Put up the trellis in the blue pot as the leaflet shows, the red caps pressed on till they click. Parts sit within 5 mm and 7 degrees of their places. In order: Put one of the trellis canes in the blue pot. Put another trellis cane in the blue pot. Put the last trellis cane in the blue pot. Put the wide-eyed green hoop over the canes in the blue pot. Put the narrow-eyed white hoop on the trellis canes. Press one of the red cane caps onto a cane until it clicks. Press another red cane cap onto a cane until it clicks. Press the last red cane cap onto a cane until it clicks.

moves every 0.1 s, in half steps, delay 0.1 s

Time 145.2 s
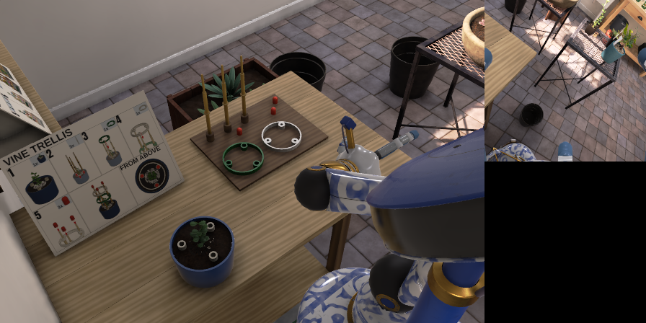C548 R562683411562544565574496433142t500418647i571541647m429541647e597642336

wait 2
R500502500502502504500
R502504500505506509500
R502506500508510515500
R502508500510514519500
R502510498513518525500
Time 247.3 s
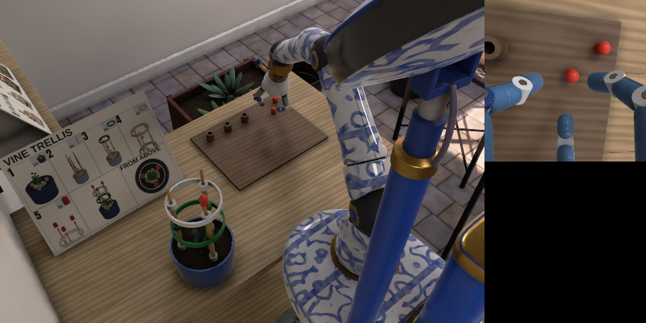C548 R513759547490595531598504519050t500467646i529516647m472517646e542655460

R501522512
hold
R500502500
hold
hold
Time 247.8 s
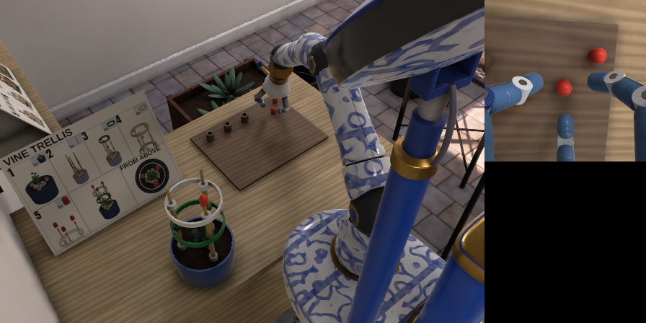C548 R514763550490595531598504517050t500467646i529516647m472517646e542661464

hold
R498510502494502499500t500505500i495497500m504497500
R498520504488502497500t500510500i490495500m509494500
R499524506483500496500t500511500i490494500m510494500
R500522504483500496500t500511500i489494500m510494500
R500522504485500496500t500502500i497498499m503499499
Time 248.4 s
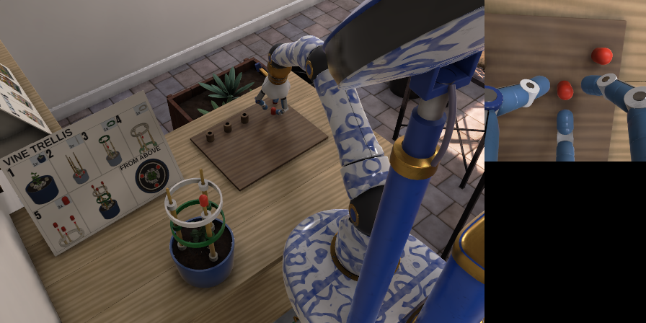C548 R513767551493597522599504516029t500477646i520511647m480511647e541670468

R498518504488500497500t500510496i487492493m513493494
R498510502492500499500t500503500i496498500m503498500
R500504500i499499502
Rt500503499i495498498m505497498
Rt500513493i483490488m517490489
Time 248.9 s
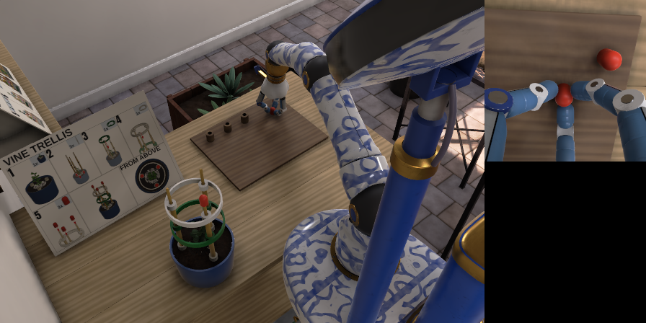C548 R513770551495599514599503516016t500483646i513508646m486508646e540676470

Rt500521487i474485479m525485480
hold
Ri477486482m524486482
hold
hold
R500496500
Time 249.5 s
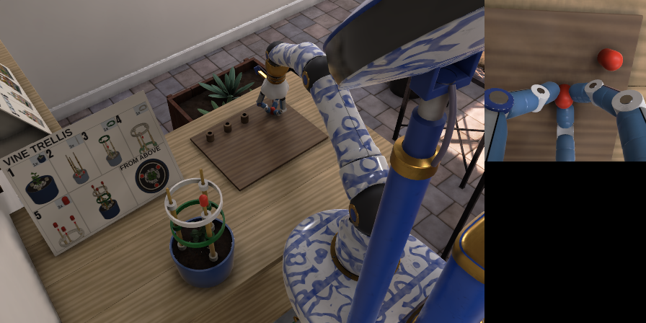C548 R513771551495599514599503516011t500485645i511507644m488507644e540677470

R500480500
R502464500
R502460500m523487483
R500464500
R500480500
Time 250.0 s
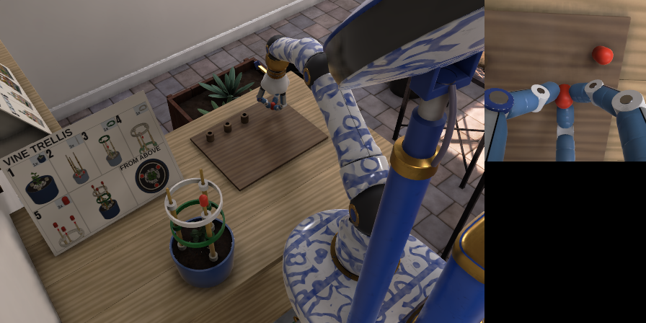C548 R514764551495599515599503516011t500485644i511507644m488507644e540673469

hold
hold
Ri477485481
R498496496
R491484477500496498500e505472489
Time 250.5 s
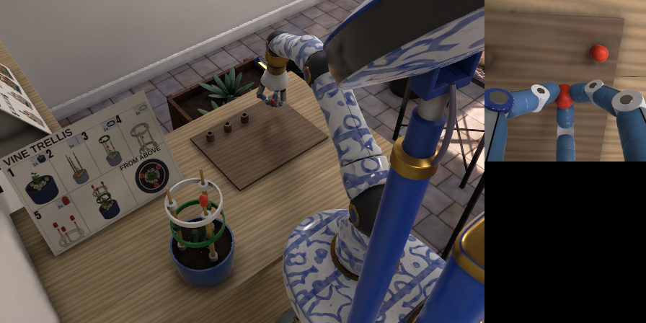C548 R514762551495599514599503516011t500485644i511507644m488507644e541672469

R481472454500490498500e503446475
R473458435498484500500
R467450421498482498500t500520488m522487484
R466446415498480498500
R464446415496480498500
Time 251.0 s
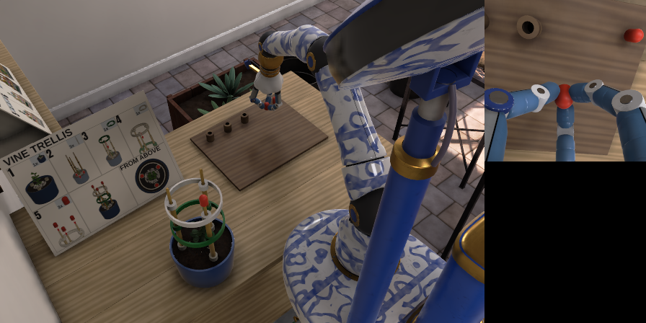C548 R507752535494599514596502528011t500485644i511506644m488507644e541657461

R464446415496480498500
R464446415496480498500
R465444417496480498500
R465444417496480498500
R465444417496480498500
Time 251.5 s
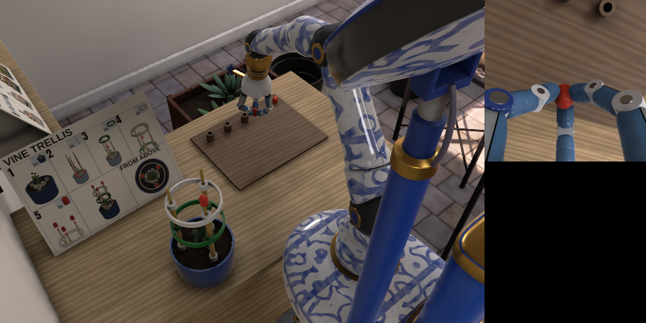C548 R497737512493599511589501546011t500485644i511506644m488507644e540639445

R465444417496478500500
R465442417496478500500
R465442419498480498500
R465442419498480498500
R465442419496480500500
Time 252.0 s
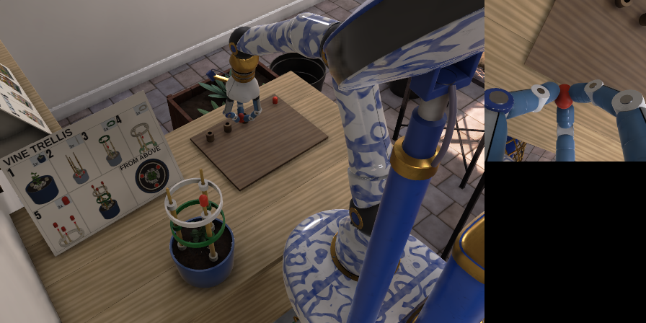C548 R487721489492599509578501562011t500485644i511506644m488507644e542628428

R465442419496480500500m522487485
R465442419496480498500
R465442417496480498500
R465442419498480500500
R463442418498480500500
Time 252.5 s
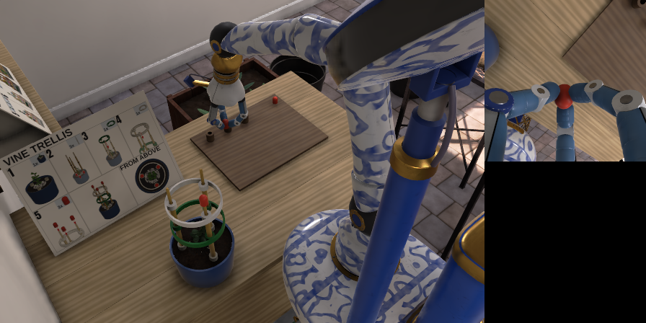C548 R478706466490599505565502576011t500485644i511506644m488507644e545623414

R463446418496480498500
R462450416496480498500
R462456414498480500500
R460466410498478502500
R459476406496478500500
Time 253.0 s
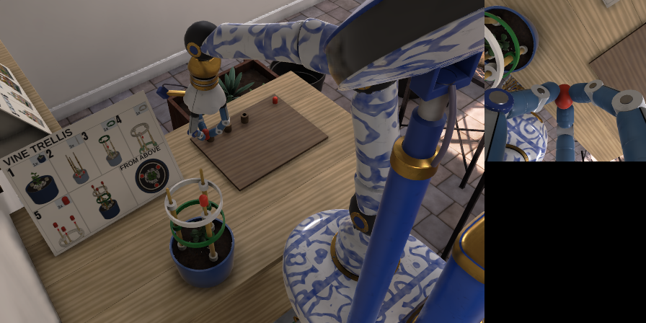C548 R468692442490599503549503587011t500485644i511507644m488507644e547620405

R459486406496480500500
R459494406498480502500
R462498408498480502500t500520487i477484481m521487486
R462500414498482500500
R470500431498486500500
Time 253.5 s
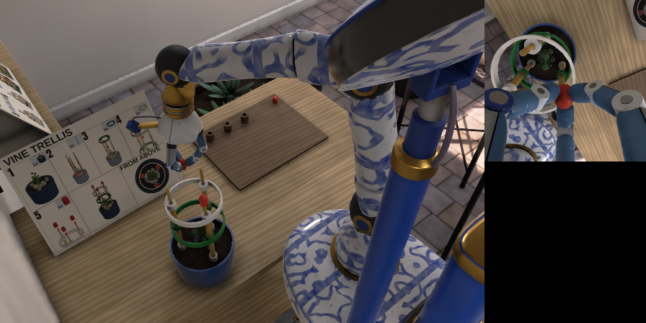C548 R457689416489599499531504595011t500485644i511506644m488507644e544620402

R479500452498490502500
R491498475
hold
R500500500
hold
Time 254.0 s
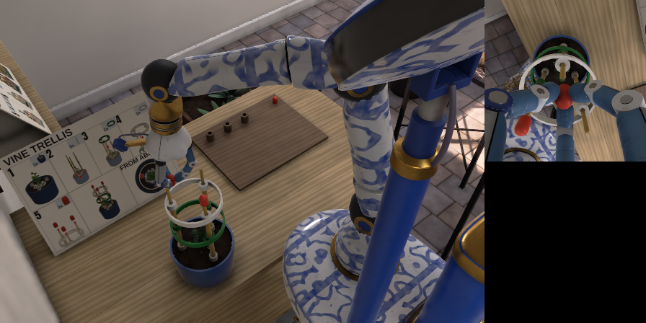C548 R453689407489599498525505597011t500485644i511506644m488507644e541621402

R498500498
R487506495500498496500e480508518
R479512492501498494500
R485514496502500496500
R498510498500500498500
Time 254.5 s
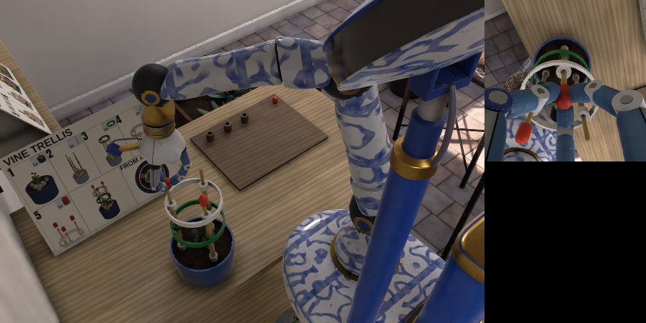C548 R450691406492600498525504597011t500485644i511506644m488507644e538622405

R504508500
R502508502
R500508500
R500508500
R500506500
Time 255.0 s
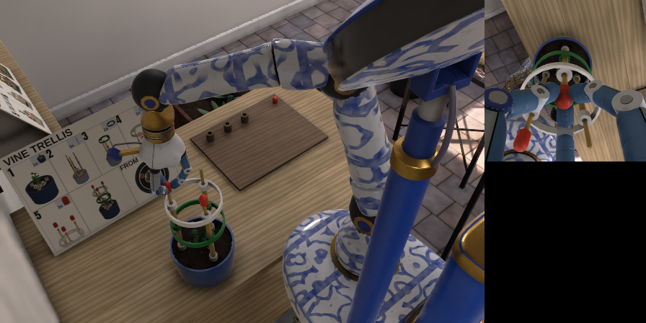C548 R450694406492600498525504597011t500485644i511506644m488507644e537623405

hold
Ri477483480m521488486
hold
R500500500
R500508500
R500516500
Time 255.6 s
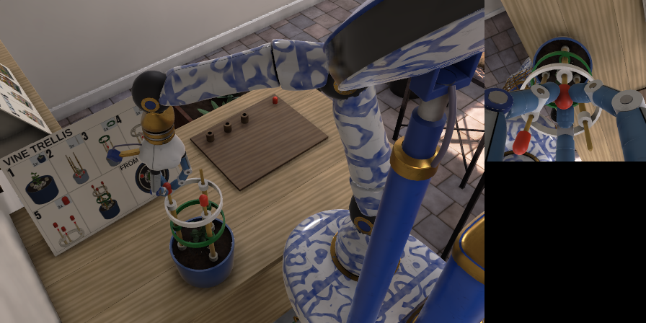C548 R450695406492600498525504597011t500485644i511506643m488507644e536623405

R500518502
R500524502
R500522502500500500500t500519489i477487483m524486482
hold
R498512500
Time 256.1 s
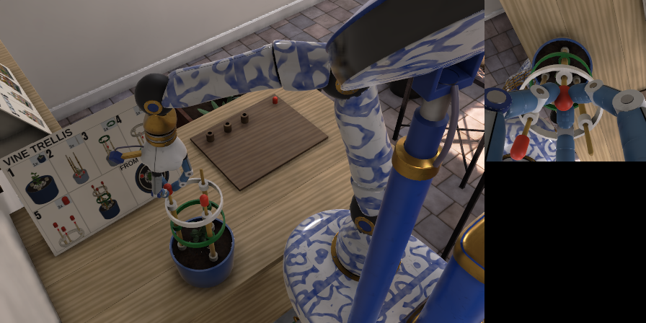C548 R451696406491600498525504597011t500485643i510506642m489507643e537623405

R498502500
R498496500
R500492500
R500490502
hold
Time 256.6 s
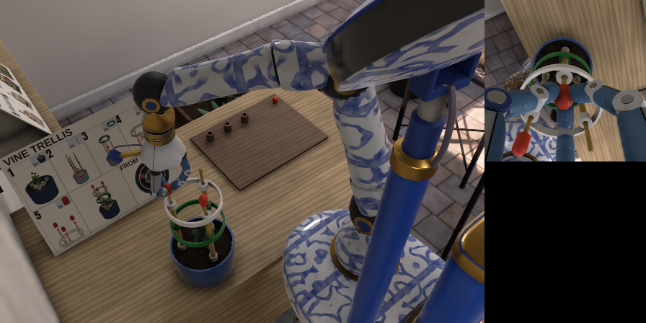C548 R450694406492600498525504597011t500485644i511507643m488507644e537623405

R500498500
hold
R502502500t500515493i482489488m518489488
R502506500t500505498i493496497m507496497
R500510500t500499500i500501500m500501500
Ri501501500m499501500
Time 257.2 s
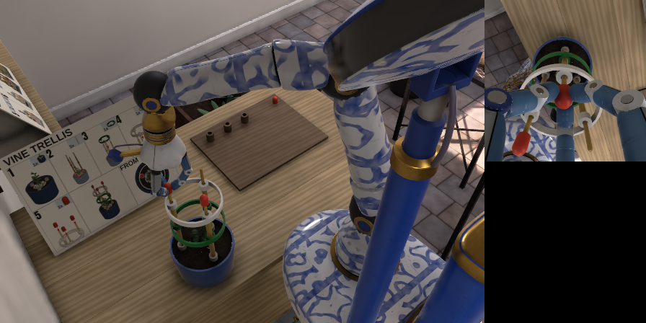C548 R451695406492600498525504597012t500484644i511507644m488507644e537623405

Rt500499499i501501499m499501499
Rt500498500i501501500m498501500
R500498500t500493500i507504500m494503500
R500480500t500485502i514508502m486508502
R502460502i513507502
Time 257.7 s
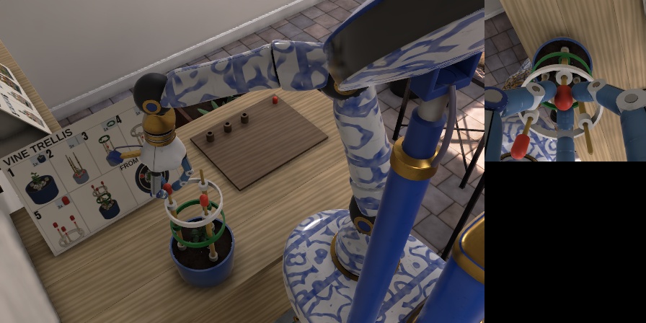C548 R450695406492600498525504597020t500480644i514509644m485509644e537623405

R505450511500504502500
R511452527503506506500t500498501i505502502m496502501
R524472556507512509500t500499501
R537492580510516513500
R545500594510518517500
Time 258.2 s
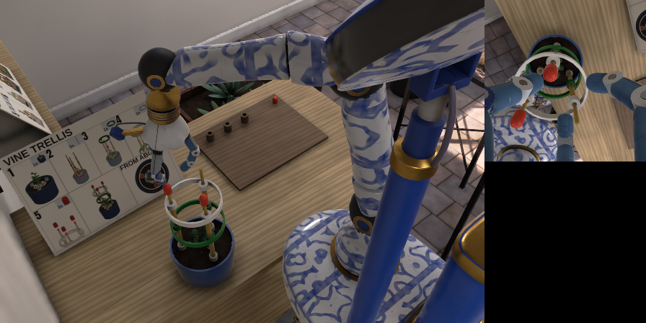C548 R453685413487599501530503595048t500467646i528516647m472516646e542621402

R545502596512520517500
R543506594512520515500
R540510592510520513500
R542518592509520511500
R540528590507520509500
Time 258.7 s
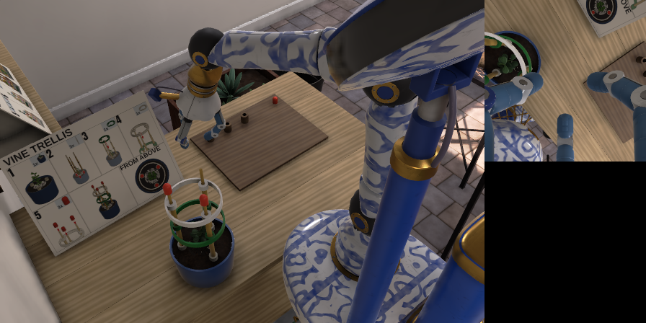C548 R464686439474596513546500589049t500467647i528516647m472516646e554619395

R538538586505520506500
R536546585504520502500
R533550583502520500500
R533552581502518500500
R535554581502518500500
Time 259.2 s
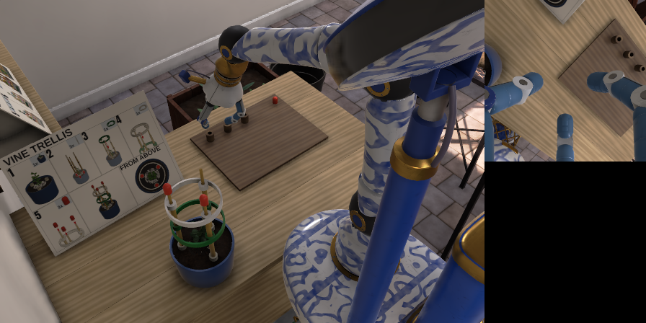C548 R475697463473594522562500578049t500467647i528516647m472516646e553619400

R535554581502520500500
R533554581502520500500
R533554581502518500500
R533554581500518500500
R533554583500520500500
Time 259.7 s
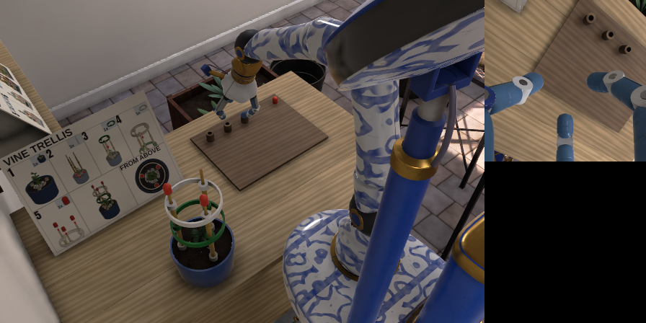C548 R485713489478594527576499565049t500467647i528516647m472516646e547623416

R531556583502520500500e485524564
R531554581502518500500e487528564
R531554579502518500500e485532562
R531554581502520500500e485536562
R533552583502520500500
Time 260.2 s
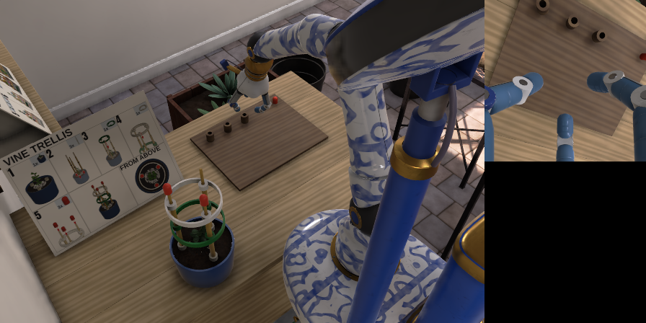C548 R494727509483594530586499551049t500467647i528516647m472516646e544629431

R533552583500518500500
R531552583500518502500
R532552585500518502500
R534550585500518502500
R534548585500518504500
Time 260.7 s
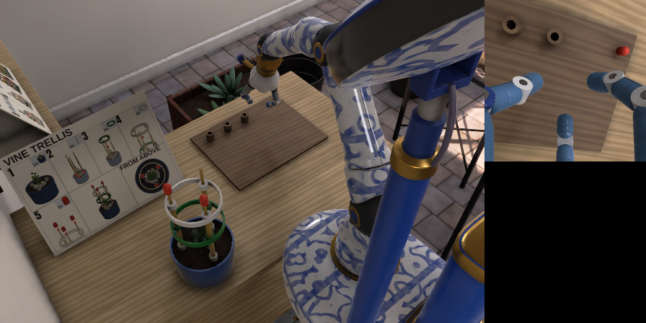C548 R503741533488594532594500535049t500467647i528516647m472516646e542642448

R534548585500518504500
R532548585498518504500
R530548585498518504500
R529548579500516504500
R520544554502512502500
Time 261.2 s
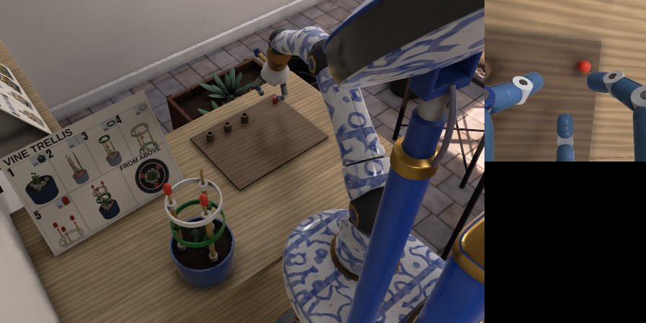C548 R513754556490595531598504518049t500467647i528516647m472516646e542663465

R511538529502506502500
R501522512
hold
hold
hold
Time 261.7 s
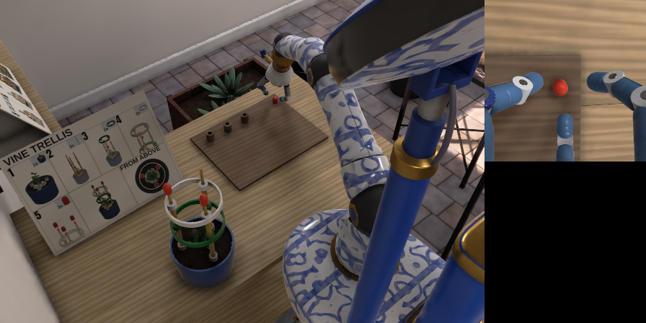C548 R517762564491594532599505513049t500467647i528516647m472516646e543675470

R496514502494502499500t500503500i497498500m502499500
R496530502487502495500t500509500i492496500m507496500
R494536505485500496500t500512500i489494500m510494500
R496530502488500497500t500512500i489494500m510494500
R498518500494500499500t500510500m510494500
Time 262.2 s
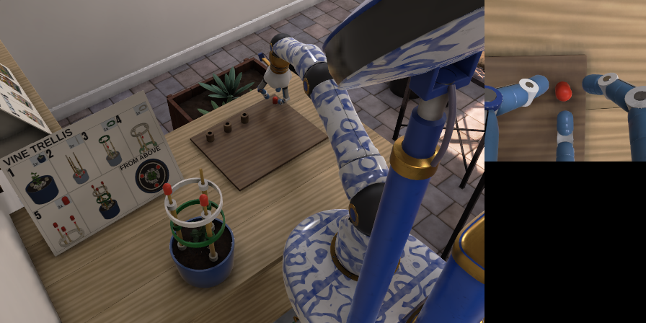C548 R516767565493597525599504512035t500475647i522513647m477513647e541685473

R500506500t500507498i491495496m508495497
Rt500502500i497498500m501499500
R500498500500500500500t500502499i497498499m503498499
R500500500t500510496i488493494m513493494
Rt500518491i479488486m522488487
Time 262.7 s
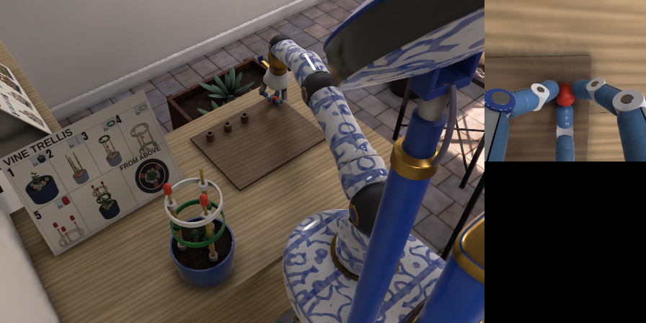C548 R515770564494597522599503512016t500484646i514508647m485508646e540691474

Rt500513493i484491490m516491490
Rt500511494i486492491m514492492
Rt500510495i487492492m513493492
R500496500m512493493
R500480500
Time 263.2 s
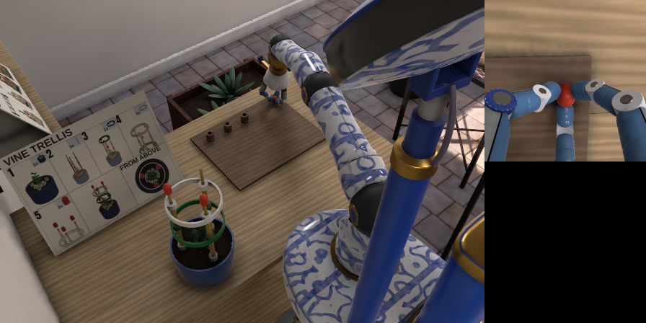C548 R515770564494597522599503512012t500486646i513507646m487507646e540691474

R500462500
R500458500
R500466500m513492492
R500480500
hold
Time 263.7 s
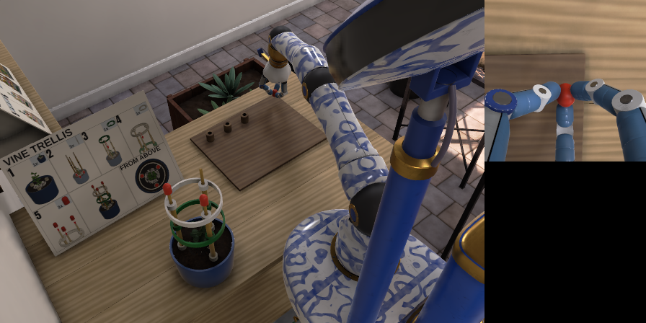C548 R515762565494597522599503512012t500486646i513507646m487507646e541687473

Ri486491492m514492492
hold
R500496498t500514493i482489489m518490489
R499474492500494500500t500521488i474485481m526485481
R496452482502490500500t500522486i473484479m527485479
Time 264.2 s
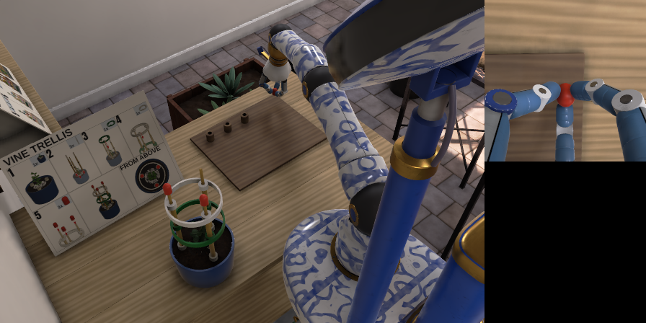C548 R515761564494597522599503512012t500486646i513507646m487507646e541686473

R487444455502486500500t500522486i473484479e511402471
R478446428500482500500m527485479
R474450412498480498500m527484479
R474454408496482498500
R472458409496482498500
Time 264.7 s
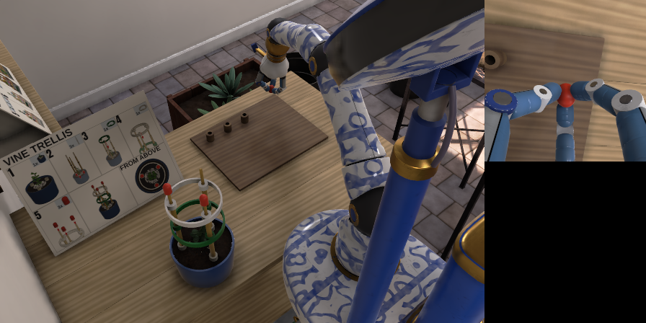C548 R511747550491597523597503526011t500487645i512507645m488507645e543660463

R474460408496482498500
R474460408496482498500
R472458409496482498500
R472458409494482499500
R474460410494482501500
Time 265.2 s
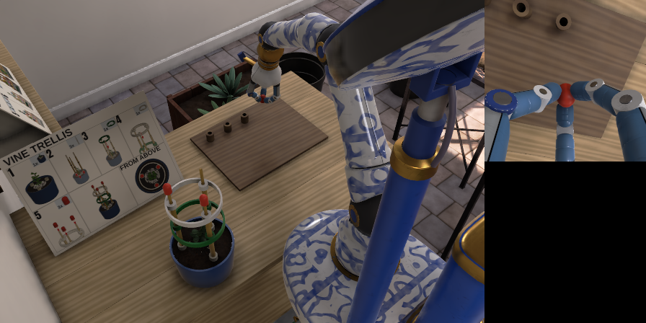C548 R504736525489597519591502542011t500487645i512507645m488507645e544640447

R472460411496482500500
R472458411496482498500
R472458411496482498500
R472458411496482498500
R472460411496482498500
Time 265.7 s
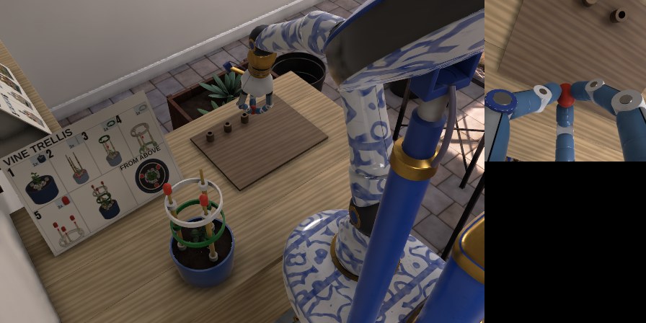C548 R496725500486598515582503557011t500487645i512507645m488507645e546628429

R472460411496482498500
R472458413496482498500
R472458411496482498500
R472460411496482498500
R470458411496482498500
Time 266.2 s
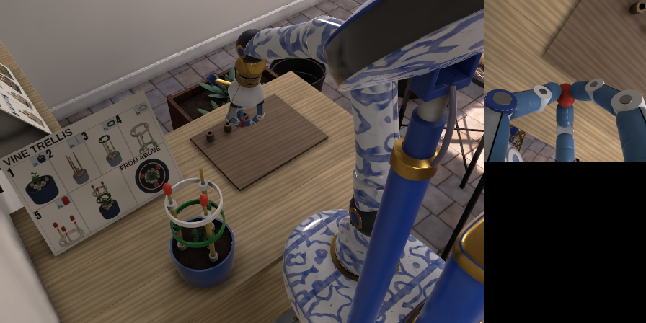C548 R489714475485598511571503570011t500487645i512507645m488507645e549621412

R472458411496482498500
R472458411494482499500
R472458411494482499500
R470458411496482500500
R470458409496482500500
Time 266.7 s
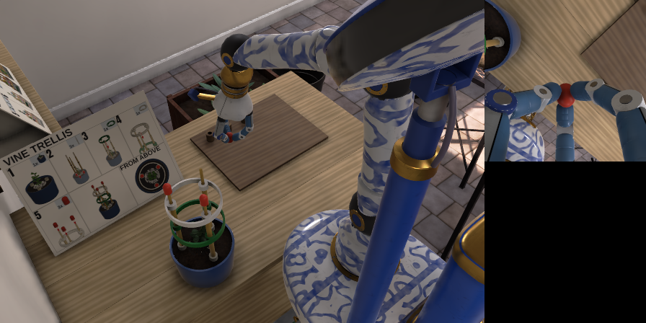C548 R481702450485599506558504581011t500487645i512507645m488507645e554619399

R470458411496482498500
R470460415496482498500
R473462421496484498500
R479470436496488500500
R485478455498490500500
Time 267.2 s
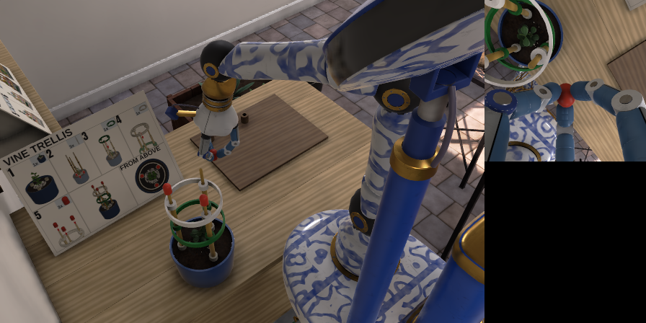C548 R474691426485599502544505590011t500487645i512507645m488507645e557618391

R491488477
Rt501521487i473483478
R500498500498500500500
hold
R498500498
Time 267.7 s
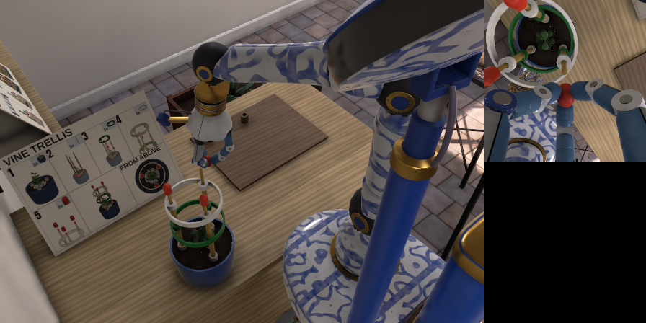C548 R472688420485599500540506591011t500487645i512507645m488506645e557618390

R490504499
R482508498498500500500
R479510496
R482508498
R492508501
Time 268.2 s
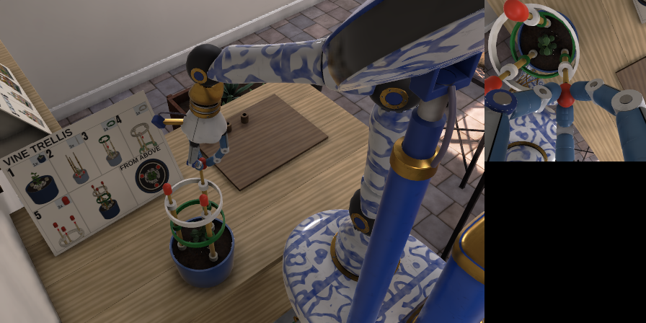C548 R469690419485599499540507591011t500487645i512507645m488506645e555619393

R500508502
R504508500
R502508500
R500510500
R500510500
